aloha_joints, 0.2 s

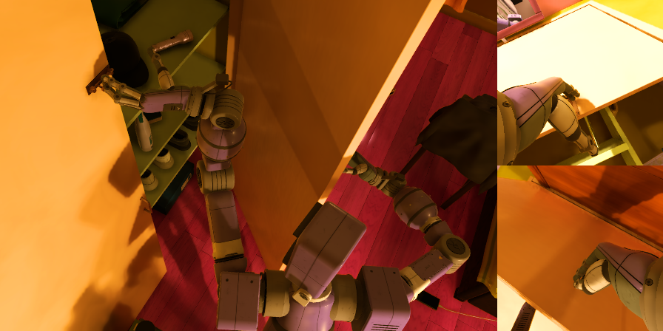R joints 95 61 -83 92 -162 -54 -27, 494 -126 1154, -44 87 21, 90 41 17, 0, tips 15 41 123, 21 51 126, 4 50 125, -12 51 122. L joints 132 16 -9 79 111 85 -85, 403 461 1658, 64 73 23, 75 -66 0, 96, tips 15 12 123, 21 -105 124, 5 -105 125, -14 -103 123. Torso joints 435. Camera -201 250 2366, 48 -6 -87, 4 -100 9
[2.303, 0.272, -0.157, 1.370, 1.939, 1.489, -1.476, 1.00, 0.015, 0.012, 0.123, 0.021, -0.105, 0.124, 0.005, -0.105, 0.125, -0.014, -0.103, 0.123, 1.658, 1.073, -1.451, 1.604, -2.819, -0.947, -0.469, 0.00, 0.015, 0.041, 0.123, 0.021, 0.051, 0.126, 0.004, 0.050, 0.125, -0.012, 0.051, 0.122, 0.435]

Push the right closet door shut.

[2.299, 0.290, -0.140, 1.408, 1.952, 1.483, -1.512, 1.00, 0.015, 0.012, 0.123, 0.021, -0.105, 0.124, 0.002, -0.108, 0.124, -0.011, -0.114, 0.119, 1.658, 1.077, -1.450, 1.619, -2.819, -0.936, -0.472, 0.00, 0.016, 0.045, 0.123, 0.021, 0.049, 0.125, 0.004, 0.049, 0.124, -0.012, 0.051, 0.122, 0.435]
